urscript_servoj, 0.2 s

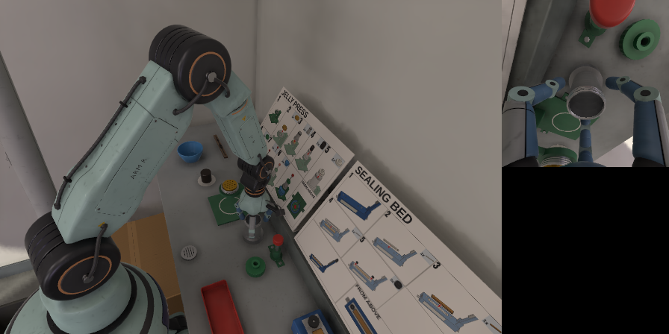R joints -13 34 118 -3 22 -158, 399 98 829, -1 0 -100, -100 10 1, 70, tips 0 -43 147, 37 21 147, -37 21 147. Torso joints 285. Base. Camera 104 -390 1571, 38 65 -66, 87 -49 1
servoj([-0.2239, 0.5900, 2.0562, -0.0597, 0.3791, -2.7650])
rq_move(130)
set_thumb([0.000, -0.043, 0.147])
set_index([0.037, 0.021, 0.147])
set_middle([-0.037, 0.021, 0.147])
set_torso([0.285])
set_base([0.000, 0.000, 0.0000])

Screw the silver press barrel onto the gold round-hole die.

rq_move(168)
set_thumb([0.000, -0.031, 0.147])
set_index([0.027, 0.015, 0.147])
set_middle([-0.027, 0.015, 0.147])
set_base([0.000, 0.000, 0.0002])
